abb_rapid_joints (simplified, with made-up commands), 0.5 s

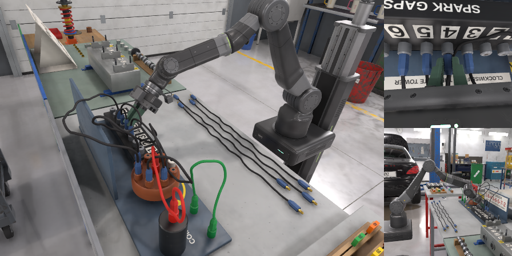R joints 11 45 63 28 32 -40, 781 -142 95, 70 12 -70, -18 98 -1, 14. Torso joints 338. Base. Camera 1021 575 590, -47 -68 -57, -84 53 6
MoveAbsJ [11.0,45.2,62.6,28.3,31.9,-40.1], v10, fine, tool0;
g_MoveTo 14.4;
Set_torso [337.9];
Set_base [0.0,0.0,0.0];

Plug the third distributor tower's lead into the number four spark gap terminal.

MoveAbsJ [10.6,45.4,62.1,25.5,33.7,-37.0], v30, fine, tool0;
g_MoveTo 0.4;
Set_torso [336.3];
Set_base [0.0,-0.1,0.0];
